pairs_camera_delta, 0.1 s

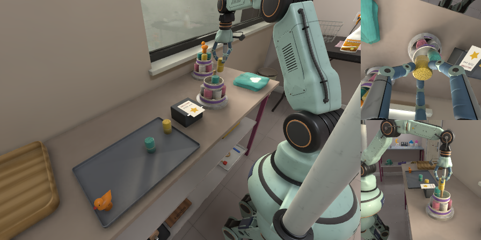R 231 -338 901, 6 77 63, -87 35 -34, 34, tips 0 -21 146, 24 12 146, -23 12 146. Base. Camera 595, -5 -77 -64

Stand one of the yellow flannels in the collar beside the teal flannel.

position x=+0 y=+2 z=+2 grip=-15 thumb thumb_x=+0 thumb_y=+10 thumb_z=-4 index index_x=-9 index_y=-7 index_z=-4 middle middle_x=+9 middle_y=-7 middle_z=-4
